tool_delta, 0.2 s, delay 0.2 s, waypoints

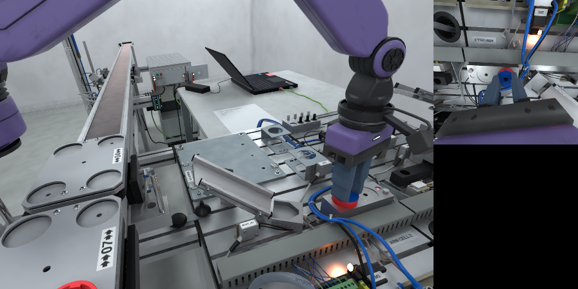R 201 285 334, 0 100 0, -86 0 -51, 26. Camera 348, -4 48 88, 100 8 0

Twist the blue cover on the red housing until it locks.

R500500504500500539500
